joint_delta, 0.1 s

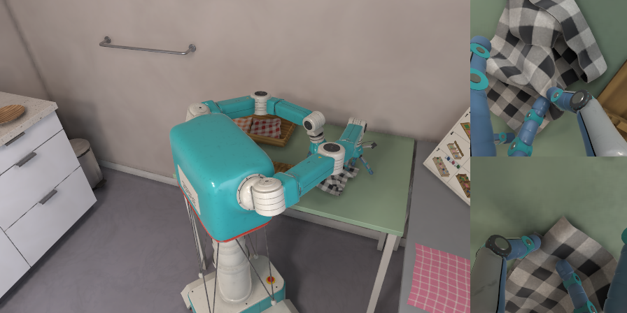R joints 89 8 -78 25 91 -83 -165, 606 -63 14, -1 0 -100, -94 -33 1, 27, tips 0 -20 123, 96 0 109, 0 20 123, -96 0 108. L joints 82 23 -67 87 77 -80 99, 472 -30 63, 11 -22 -97, -93 -36 -2, 0, tips 0 6 124, 76 0 122, 0 -7 124, -75 0 122. Torso joints 371. Base. Camera -340 -948 1095, 31 72 -62, 88 -46 -9

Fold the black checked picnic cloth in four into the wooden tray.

R499499500499499501499500t500500500i500500500m500500500r500500500 L500500500500500500500499t500486492i500500500m500519488r500500500 B500500500
